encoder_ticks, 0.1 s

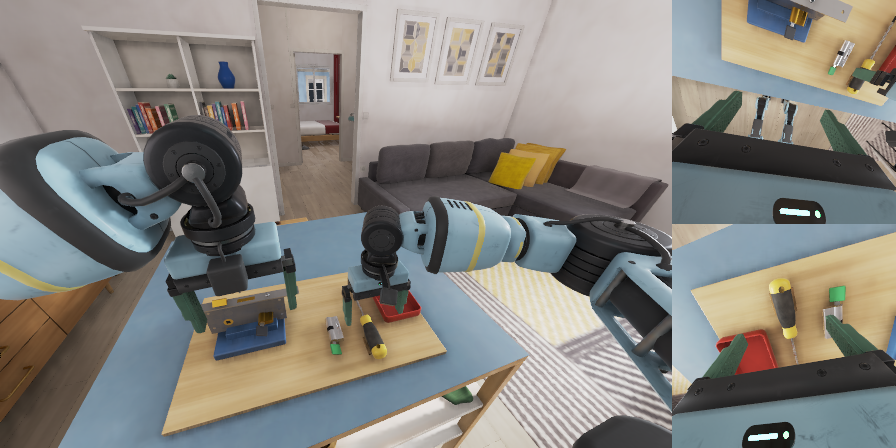R joints 116 44 -92 106 92 -90 65, 482 -206 90, -5 0 -100, 5 100 -1, 110. L joints 121 16 -71 100 -81 109 -93, 431 27 247, 0 -1 -100, 0 -100 1, 110. Torso joints 416. Base. Camera 195 -27 507, 82 -26 -51, -30 -95 0
3366,2550,1001,3254,3093,1030,2787,110,3424,2226,1245,3189,1127,3289,992,110,416,0,0,2048

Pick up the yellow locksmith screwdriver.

3342,2539,987,3248,3069,1050,2789,72,3431,2245,1234,3190,1131,3229,986,70,416,0,0,2048
